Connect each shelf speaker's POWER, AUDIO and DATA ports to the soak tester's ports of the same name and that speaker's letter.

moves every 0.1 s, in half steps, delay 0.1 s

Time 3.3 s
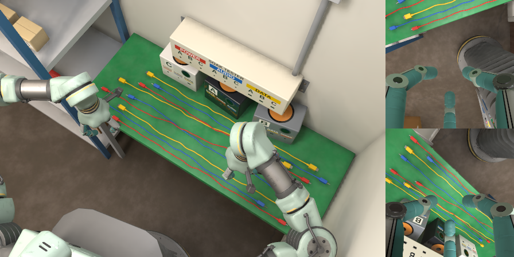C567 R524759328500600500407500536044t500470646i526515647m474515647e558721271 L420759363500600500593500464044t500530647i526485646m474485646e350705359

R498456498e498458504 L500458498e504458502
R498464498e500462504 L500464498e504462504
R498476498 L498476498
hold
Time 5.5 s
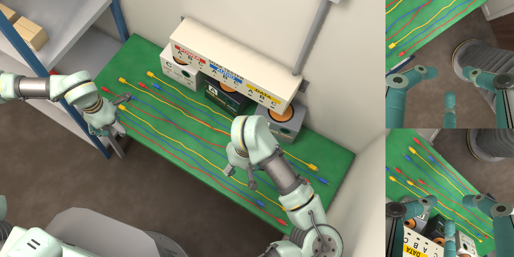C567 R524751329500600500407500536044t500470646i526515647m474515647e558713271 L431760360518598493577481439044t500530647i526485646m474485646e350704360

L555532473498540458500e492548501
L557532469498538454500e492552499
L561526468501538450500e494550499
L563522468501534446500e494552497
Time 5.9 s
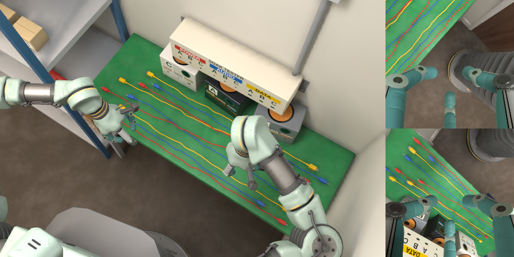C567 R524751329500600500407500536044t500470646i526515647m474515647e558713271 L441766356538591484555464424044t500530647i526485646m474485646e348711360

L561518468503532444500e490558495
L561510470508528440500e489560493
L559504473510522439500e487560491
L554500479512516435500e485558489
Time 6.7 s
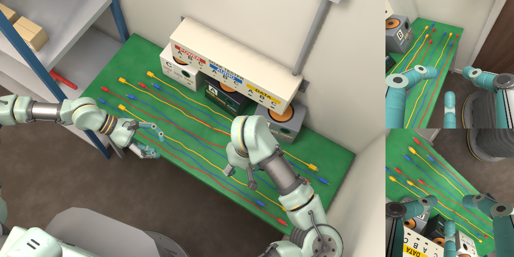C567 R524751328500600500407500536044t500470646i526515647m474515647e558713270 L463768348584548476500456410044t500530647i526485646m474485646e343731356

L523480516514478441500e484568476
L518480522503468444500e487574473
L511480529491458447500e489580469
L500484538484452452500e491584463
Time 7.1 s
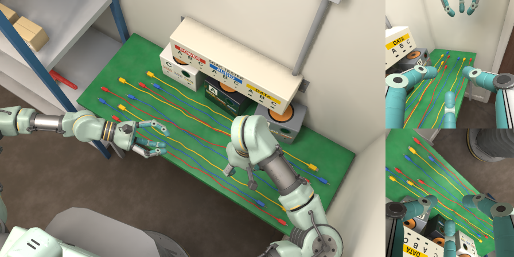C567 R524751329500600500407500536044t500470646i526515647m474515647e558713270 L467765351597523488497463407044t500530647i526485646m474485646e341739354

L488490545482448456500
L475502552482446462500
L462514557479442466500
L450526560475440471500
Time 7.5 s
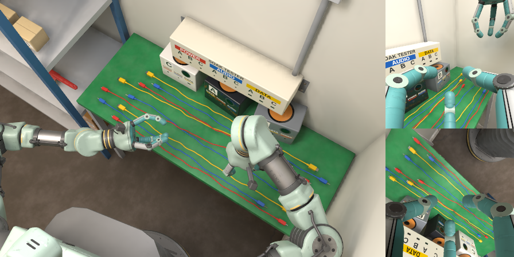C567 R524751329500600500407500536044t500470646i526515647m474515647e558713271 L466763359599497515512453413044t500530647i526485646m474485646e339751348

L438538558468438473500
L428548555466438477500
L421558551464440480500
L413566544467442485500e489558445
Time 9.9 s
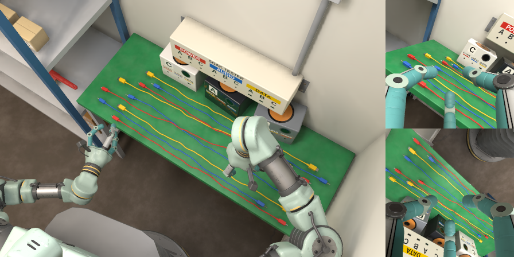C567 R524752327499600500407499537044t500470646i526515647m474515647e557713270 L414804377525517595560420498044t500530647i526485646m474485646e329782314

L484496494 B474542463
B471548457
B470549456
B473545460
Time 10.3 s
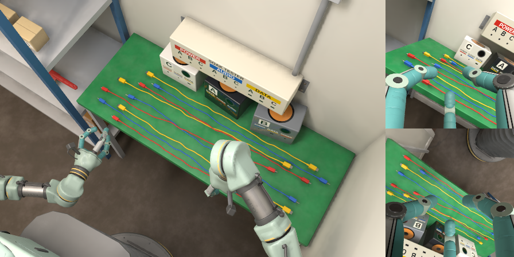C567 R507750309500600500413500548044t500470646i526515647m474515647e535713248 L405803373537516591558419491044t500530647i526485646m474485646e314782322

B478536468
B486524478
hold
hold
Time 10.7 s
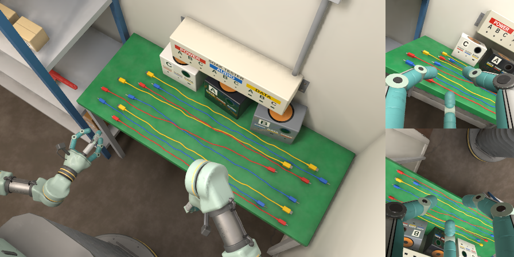C567 R499751302500600500416500554044t500470646i526515647m474515647e522713238 L401804372543516589557419487044t500530647i526485646m474485646e308782327

hold
hold
hold
hold
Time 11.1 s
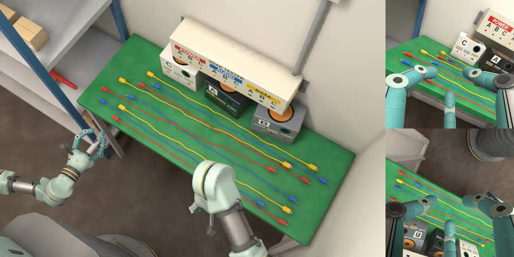C567 R502752302499600500416500554044t500470646i526515647m474515647e523713238 L404804372543517589558420487044t500530647i526485646m474485646e309782327

hold
hold
hold
hold
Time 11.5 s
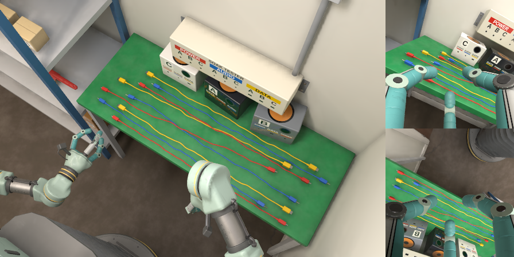C567 R501751302500600500416500554044t500470646i526515647m474515647e522713238 L402803372543517589558419487044t500530647i526485646m474485646e308782327

hold
hold
hold
hold
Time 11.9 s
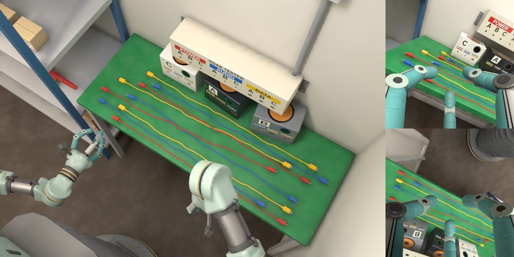C567 R501751302500600500416500554044t500470646i526515647m474515647e522713238 L403803372543517589558419487044t500530647i526485646m474485646e308782327

R498498500500498500500
R498502500500494500500
R496506502502490502500
R494512503504482502500
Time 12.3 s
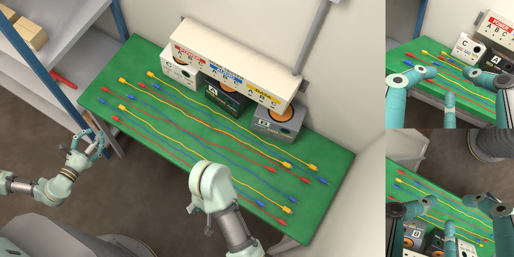C567 R501752302500600500415500552044t500470646i526515647m474515647e522713238 L403803372543517589558419487044t500530647i526485646m474485646e308782327

R491516505506476505500
R489520509508468505500
R485526511507462507500e500516498
R483530514509454507500e500514498
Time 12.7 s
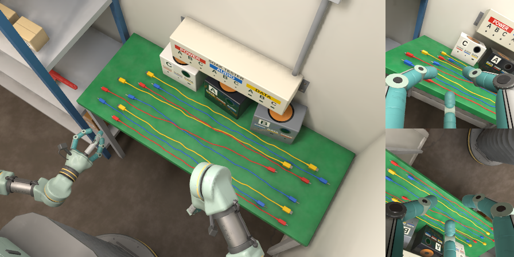C567 R499755304496600503407495537044t500470646i526515647m474515647e523716238 L403803372543517589558419487044t500530647i526485646m474485646e308782327

R479534514513448507500
R472538515515444509500
R466542517519440512500e499534494
R462542520523434512500e499530494
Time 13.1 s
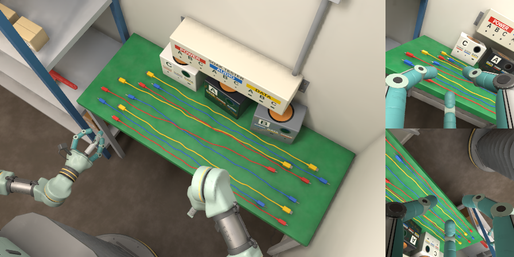C567 R495762307489599509401489506044t500470646i526515647m474515647e523720237 L403803372543517589558419487044t500530647i526485646m474485646e308782327

R456544522527430513500e499532490
R450544523531428513500e499536488
R444544523537428516500e497538488
R437540524543428516500e498540482
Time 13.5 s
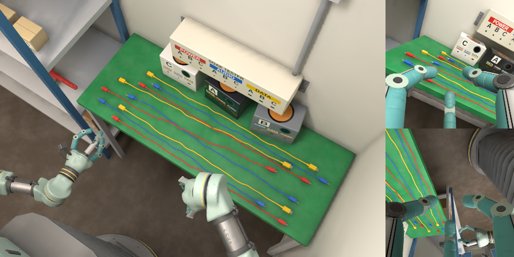C567 R487770311476595518408484463044t500470646i526515647m474515647e522726235 L403804372543517589558419487044t500530647i526485646m474485646e308782327

R434538522547428517500e496542482
R430532521553430517500e496542480
R427526523559432516500e494544479
R425520523565436514500e494542477
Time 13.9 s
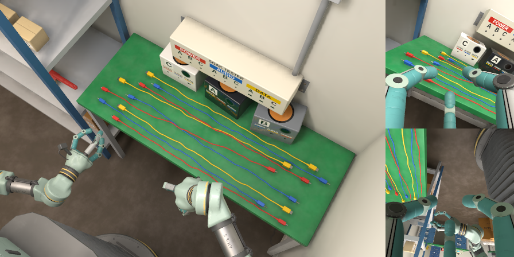C567 R475776316457585530433493426044t500470646i526515647m474515647e522732231 L403803372543517589558419487044t500530647i526485646m474485646e308782327

R427514523571442513500e492544475
R432506522575450511500e491544473
R438500522577458509500e491544471
R446492523580468506500e489544471
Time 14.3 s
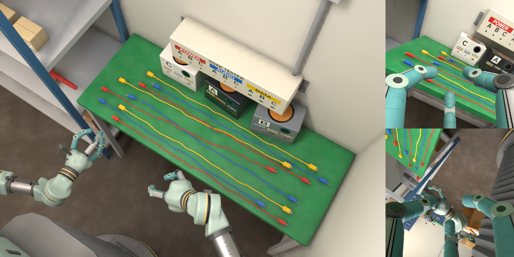C567 R464777320441568544457519412044t500470646i526515647m474515647e521738228 L403803372543517589558419487044t500530647i526485646m474485646e308782327

R456490524582478502500e489544469
R465486525583488498500e487544469
R477484526581498494500e485544470
R489482527577508489500e485542472
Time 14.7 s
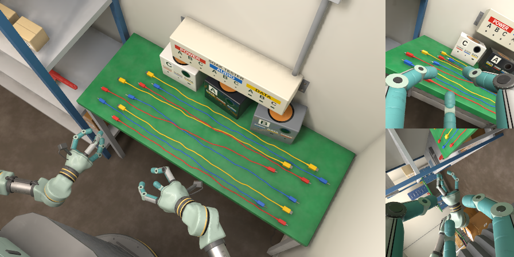C567 R457775324434543562467557425044t500470646i526515647m474515647e519745222 L403804372543517589558419487044t500530647i526485646m474485646e308782327

R503484528574518485500e482542474
R515488528568526480500e480544478
R526492527562534478500e478546480
R534496525555540475500e475548484
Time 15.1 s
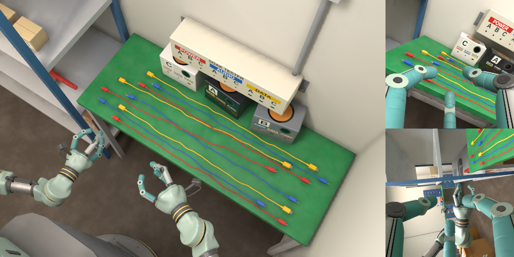C567 R458772330444518580468585458044t500470646i526515647m474515647e517751218 L403803372543517589558419487044t500530647i526485646m474485646e308782327

R540502524545546472500e475548488
R544506518539550472500e473548491
R549514513531552469500e471548493
R554524505523554468500e471548493
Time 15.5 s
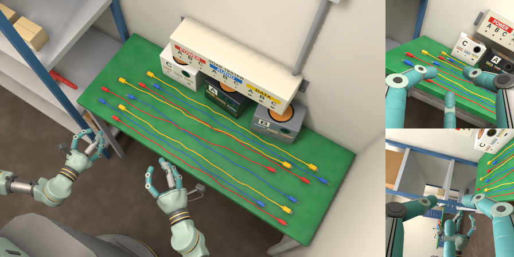C567 R467773334472501596478597493044t500470646i526515647m474515647e512760215 L403803372543517589558419487044t500530647i526485646m474485646e308782327

R556530499515556467500e468548495
R557536491507556467500e468546495
R556540485499554466500e469544493
R552546477493552465500
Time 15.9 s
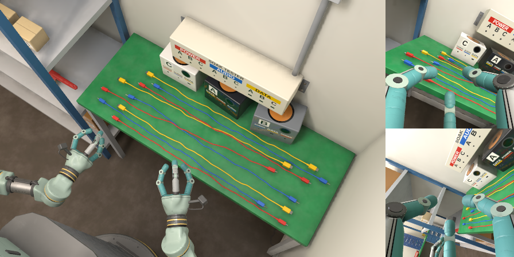C567 R477779334502497600497600503044t500470646i526515647m474515647e507768213 L403803372543517589558419487044t500530647i526485646m474485646e308782327

R549548471487550467500
R544550464483546466500
R540548460481544468500
R534550457479540470500
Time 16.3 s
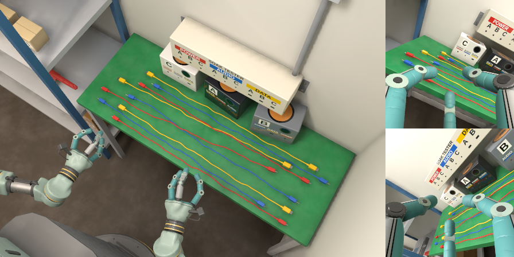C567 R485787330526501596514599495044t500470646i526515647m474515647e503772212 L403803372543517589558419487044t500530647i526485646m474485646e308782327

R530546457477536472500
R526544456474532473500
R520540456474528475500
R516536457476526480500
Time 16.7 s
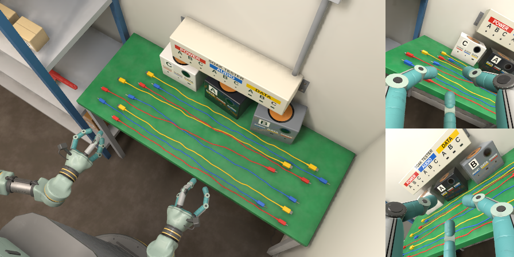C567 R491795322546508588527594477044t500470646i526515647m474515647e499777210 L402803372543517589558419487044t500530647i526485646m474485646e308782327

R514532459476522482500
R511526465479518484500
R509522469481516486500
R504518474485512489500
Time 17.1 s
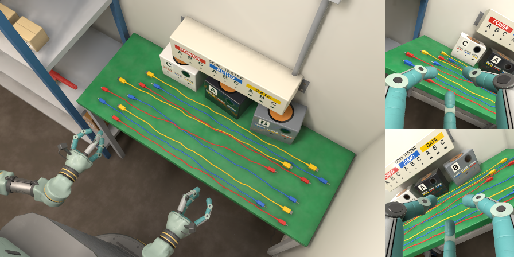C567 R494801315559514580534585460044t500470646i526515647m474515647e494781208 L402803372543517589558419487044t500530647i526485646m474485646e308782327

R504514478487510491500
R502508484491506493500
R501504490494504495500
hold
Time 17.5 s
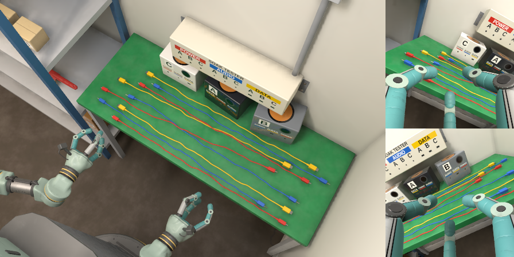C567 R495804312563516576535581453044t500470646i526515647m474515647e493782208 L402803372543517589558419487044t500530647i526485646m474485646e308782327

hold
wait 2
R500488498e500492502 L500490498e502492502
R500474498e500476502 L500474498e502476502
R500454498e500458502 L498456498e502458502
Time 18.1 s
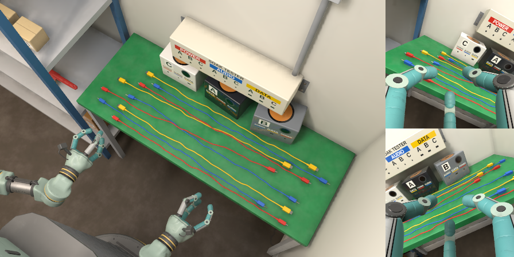C567 R495803312563517576535581453044t500470646i526515647m474515647e493782208 L403803372543517589558419487044t500530647i526485646m474485646e308782327

R498446498e500448502 L498444500e502448500
R498448500e500448502 L498448500e502448500
R498462500e500460502 L498462498e502460500
hold
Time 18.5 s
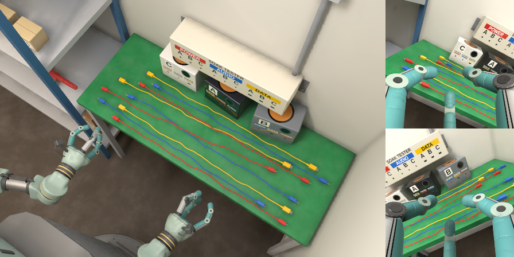C567 R495795312563516576535581453044t500470646i526515647m474515647e493775207 L402795372543517589558419487044t500530647i526485646m474485646e308775327

hold
hold
hold
hold
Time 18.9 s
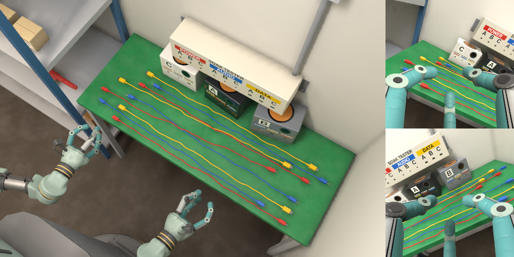C567 R495794312563517576535581453044t500470646i526515647m474515647e493772208 L402793372543517589558419487044t500530647i526485646m474485646e308772327

hold
B502500500
B508500498
B517499496
R502500502 B526498494
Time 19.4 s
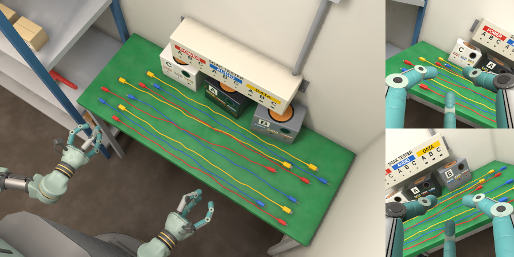C567 R497793313564516576535581453044t500470646i526515647m474515647e494772210 L404793374544516589557419486044t500530647i526485646m474485646e311772330

B535497492
L506500505 B543497490
B549497488
B554496487
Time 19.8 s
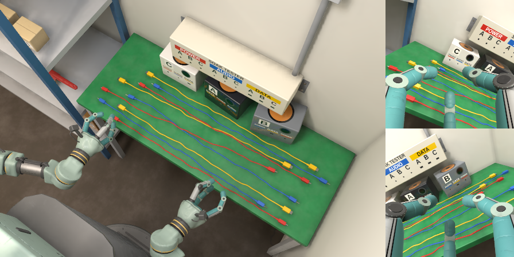C567 R508793323565516574534581452044t500470646i526515647m474515647e501772217 L417793385546516587557419485044t500530647i526485646m474485646e320772341

B556496486
B557496487
B557496487
B555496487
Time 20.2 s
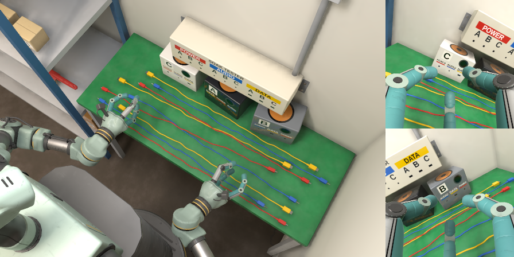C567 R525794337568517571532581451044t500470646i526515647m474515647e514772231 L437793403549517586557419483044t500530647i526485646m474485646e338772362

B550497488
B545497489
B538497491
B530498493
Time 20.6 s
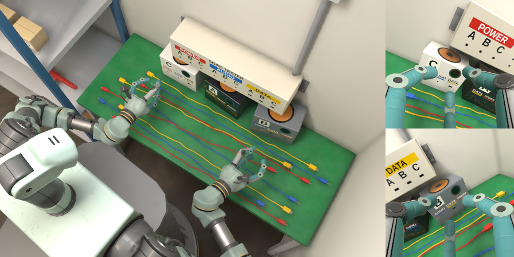C567 R541794349571517569530581449044t500470646i526515647m474515647e527772243 L455793418552517584556419481044t500530647i526485646m474485646e355772380

B521499495
B511499497
hold
hold
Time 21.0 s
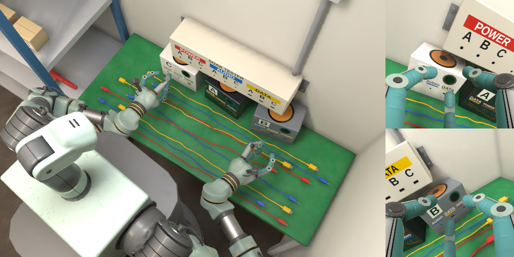C567 R547794352571517568530581449044t500470646i526515647m474515647e532772248 L462793423553517583556419481044t500530647i526485646m474485646e363772388

hold
hold
hold
hold
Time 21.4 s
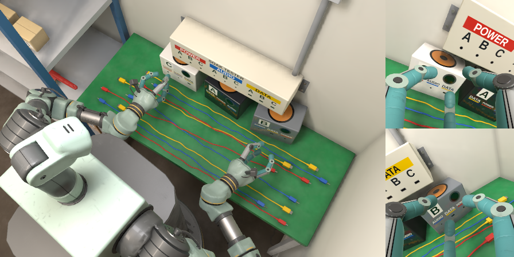C567 R547793352571516568530581449044t500470646i526515647m474515647e532772249 L462793422553517583556419480044t500530647i526485646m474485646e363772388

hold
hold
hold
R500496498502506502500 L496496502498494498500
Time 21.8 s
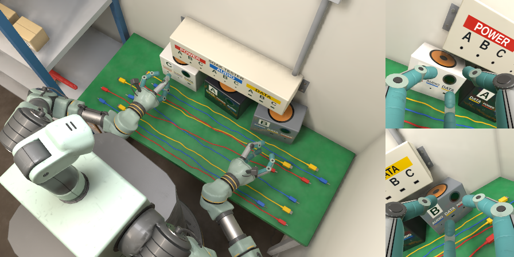C567 R547794352571516568530581449044t500470646i526515647m474515647e532772249 L462793422553517583556419480044t500530647i526485646m474485646e363772388

R504494500504512504500 L493494505496488496500
R508494503507520509500 L491496511493480491500
R512496503509524513500 L487496513491474487500
R516498502513532515500 L484500517490468483500
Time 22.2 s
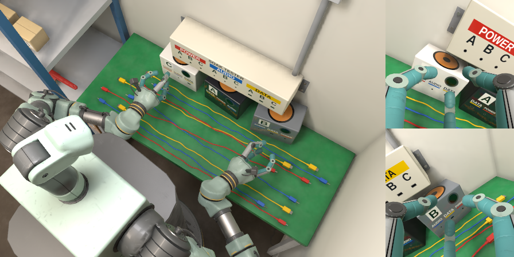C567 R548793352576517563523583449044t500470646i526515647m474515647e530774250 L461793424547517586555417487044t500530647i526485646m474485646e364774387

R518502502514536517500 L480504518488464483500
R518506502514540517500 L478510520486460481500
R520510504514540519500 L476512520486458481500
R520514504514542519500 L476516520486458481500
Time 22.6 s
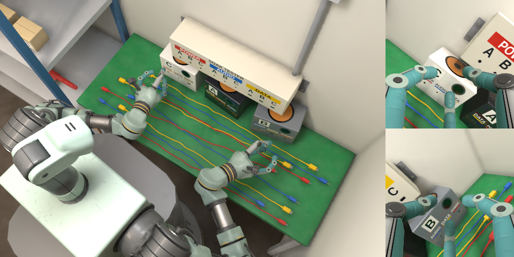C567 R552794353586522546502589454044t500470646i526515647m474515647e520783258 L457795428528520594545411506044t500530647i526485646m474485646e370781378

R520516502514540519500 L476520520488458481500
R520518502514540519500 L476522520488458481500
R522518502514540519500 L474524520486458481500
R522520504514542519500 L474526520486458483500
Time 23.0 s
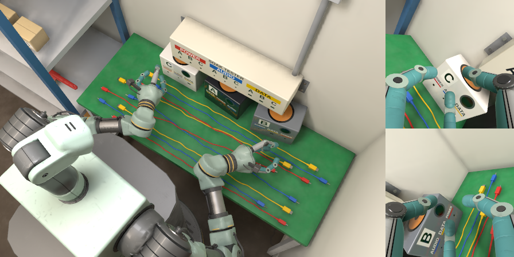C567 R556798353592529527482591463044t500470646i526515647m474515647e510788267 L452799432507526596531408522044t500530647i526485646m474485646e378787369

R522522504514542519500 L476528522486460483500
R522526504514540517500 L478532524486460481500
R522528502514540517500 L479536526486460481500
R522532502514540517500 L481540526486458481500
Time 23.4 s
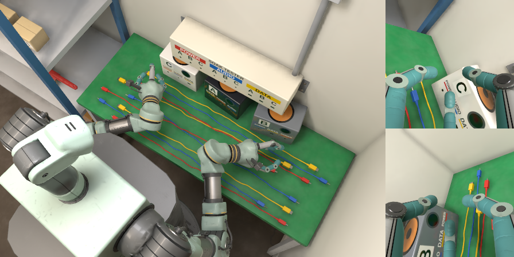C567 R560803353592537508465591477044t500470646i526515647m474515647e501790279 L448805436488534593514408536044t500530647i526485646m474485646e387790363

R522534502516540520500 L481544526486458481500
R522538504516540520500 L483548529486458481500
R522542502514540519500 L485554531486460481500
R522546502514540519500 L489558533488460481500
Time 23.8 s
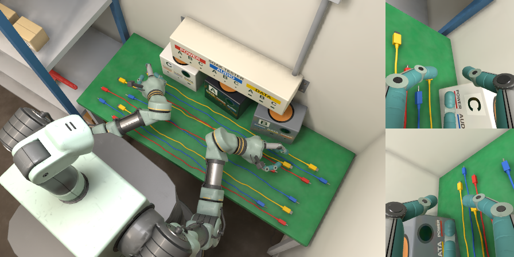C567 R564810353587548490452588495044t500470646i526515647m474515647e496789291 L444813441471544585494411544044t500530647i526485646m474485646e398791361

R520550502514540519500 L489562533488460483500
R520554502514540519500 L493562531488462483500
R518558504514540519500 L493558529487468485500
R516558502514536517500 L496548524491474487500
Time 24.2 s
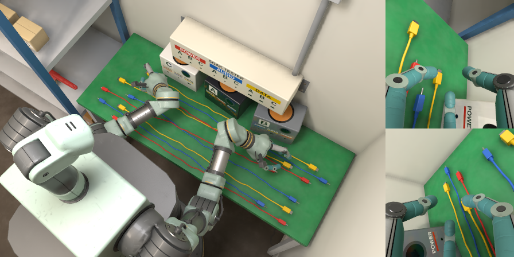C567 R567818353579557476444582512044t500470646i526515647m474515647e495786300 L443823445459552575477415547044t500530647i526485646m474485646e407789362

R514552501513532515500 L496536518493482491500
R510542499511524513500 L499520508497488494500
R508530499507518511500
R504518498505510507500
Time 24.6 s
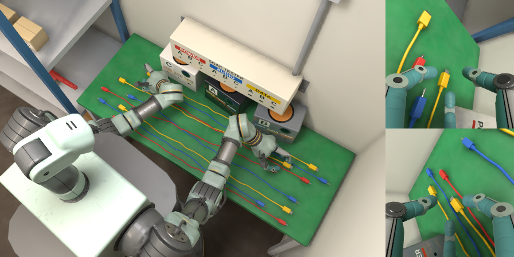C567 R569827354568565467441576528044t500470646i526515647m474515647e497781309 L442830448454557568468418547044t500530647i526485646m474485646e413787365

hold
hold
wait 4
R500496496
hold
